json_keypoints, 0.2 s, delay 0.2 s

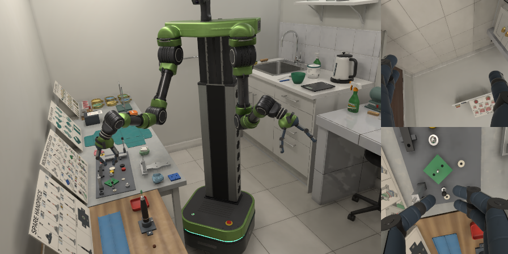R 666 -315 941, -3 2 -100, -60 80 3, 25, tips 0 -21 145, 12 20 146, -12 21 146. L 389 562 1030, 41 46 -79, -38 87 31, 126, tips 0 75 145, 12 -74 147, -12 -74 147. Base. Camera 1716 695 1705, -82 -41 -40, -42 90 -8
{"right": {"points": [669.3, -316.4, 1060.7, 679.7, -332.4, 940.1, 652.9, -296.7, 941.4], "thumb": [0.0, -21.4, 145.3], "index": [11.5, 20.1, 146.4], "middle": [-11.5, 20.6, 146.5]}, "left": {"points": [339.4, 507.0, 1124.8, 360.6, 625.5, 1052.3, 416.6, 498.2, 1007.7], "thumb": [0.0, 75.2, 145.4], "index": [11.5, -74.0, 146.6], "middle": [-11.5, -74.0, 146.6]}, "base": [0.0, 0.0, 0.000]}

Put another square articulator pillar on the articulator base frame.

{"right": {"points": [720.9, -351.2, 1043.7, 733.2, -369.8, 923.8, 707.5, -333.6, 923.7], "thumb": [0.0, -21.0, 145.4], "index": [11.5, 20.3, 146.4], "middle": [-11.5, 20.0, 146.4]}, "left": {"points": [339.8, 506.8, 1124.7, 360.9, 625.3, 1052.3, 417.0, 498.0, 1007.6], "index": [11.5, -74.1, 146.5], "middle": [-11.5, -74.1, 146.5]}, "base": [-0.2, 0.1, 0.000]}
